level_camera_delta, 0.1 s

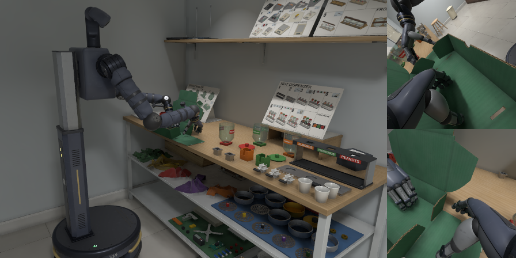R -12 517 1851, -39 87 30, 63 1 77, 96, tips 15 -12 123, 21 106 124, 4 106 125, -13 107 122, -27 101 104. L -150 558 2016, 2 100 0, -49 0 87, 74, tips 14 -1 124, 21 -90 125, 4 -91 125, -12 -92 122, -27 -94 108. Base. Camera 1354, 1 26 97, 100 -2 0

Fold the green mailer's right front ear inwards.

R516496504509492511500t500500501i500500500m500500500r500499500l500503498 L497511501500500501499t500498500i500499500m500500500r500500500l500500500 B500500500
